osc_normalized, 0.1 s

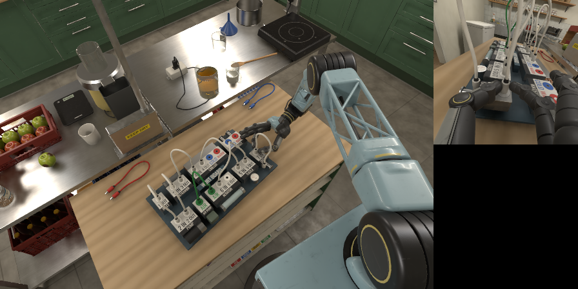R 633 -113 78, -20 95 -25, 96 25 15, 12, tips 0 -19 175, 30 94 177, 0 17 178, -30 94 177. Base. Camera 121 306 1087, 51 -22 -83, -48 -87 -7

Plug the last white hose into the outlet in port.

[0.001, -0.063, 0.028, -0.009, 0.001, -0.003, 0.81, 0.000, -0.013, 0.000, 0.000, 0.000, 0.000, 0.000, 0.018, -0.002, 0.000, 0.000, 0.000, 0.000, 0.000, 0.000]
